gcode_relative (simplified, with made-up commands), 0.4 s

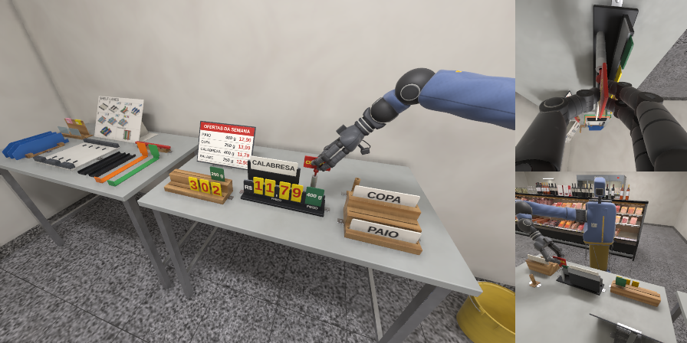R 807 -209 1043, 12 61 -78, -96 26 5, 0, tips 0 -10 176, 15 11 178, -15 11 178. Base. Head 2 32. Camera 146 -4 1413, 85 3 -53, 4 -100 -1

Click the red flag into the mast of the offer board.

G91 G1 X0.7 Y3.0 Z-3.7
